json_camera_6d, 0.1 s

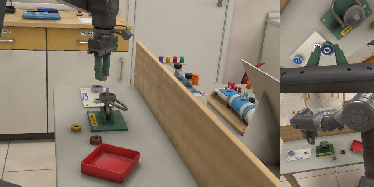R -125 -64 1270, -7 94 33, -43 27 -86, 34. Camera 493, 7 -94 -33
{"arm": {"position": [-0.125, -0.064, 1.270], "rotation": [0.900, 0.205, -0.385, -0.430, 0.270, -0.861], "gripper": 0.034}}

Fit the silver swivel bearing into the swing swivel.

{"arm": {"position": [-0.109, -0.063, 1.220], "rotation": [0.900, 0.201, -0.386, -0.430, 0.267, -0.863], "gripper": 0.024}}
